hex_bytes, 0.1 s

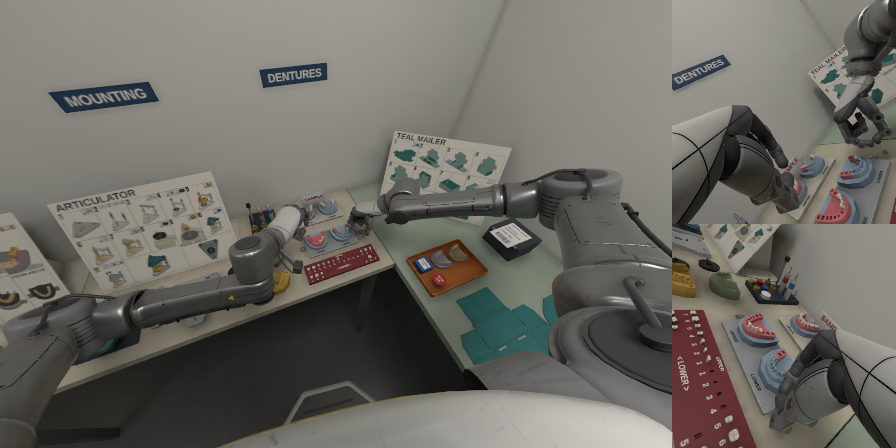R 84 629 517, -8 99 -11, -86 -2 50, 0, tips 18 43 121, 19 58 123, 7 47 74, -11 45 66. L -93 504 432, 16 86 49, -27 52 -81, 0, tips 18 -39 122, 19 -63 124, 7 -47 80, -11 -43 71. Base. Head -12 48. Camera 1527, 0 75 66, 100 0 0

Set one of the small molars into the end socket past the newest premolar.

7EE8337FA80D7FE795FFF80681480F8017E980E7FA80082A8007F98207FB8047FC800800800FFF800800800800800800800800800800800800800800800800800
